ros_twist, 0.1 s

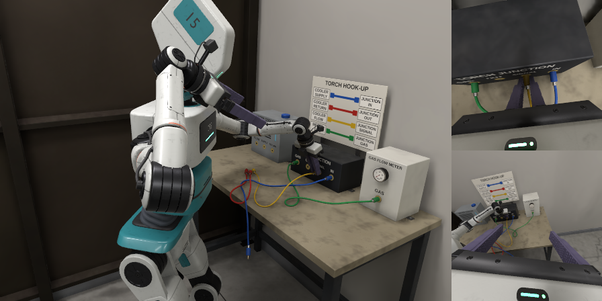R 293 -130 1285, 62 61 -50, 55 -79 -29, 128. L 537 466 888, 33 30 -89, 67 -74 0, 16. Base. Camera 411 -998 1470, -19 93 -33, 98 21 1

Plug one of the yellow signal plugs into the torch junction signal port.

right_twist: {linear: {x: 0.000, y: 0.000, z: 0.000}, angular: {x: 0.00, y: 0.00, z: 0.00}}
right_gripper: {position: 0.128}
left_twist: {linear: {x: 0.000, y: 0.000, z: 0.000}, angular: {x: 0.00, y: 0.00, z: 0.00}}
left_gripper: {position: 0.028}
cmd_vel: {linear: {x: 0.000, y: 0.000}, angular: {z: 0.00}}
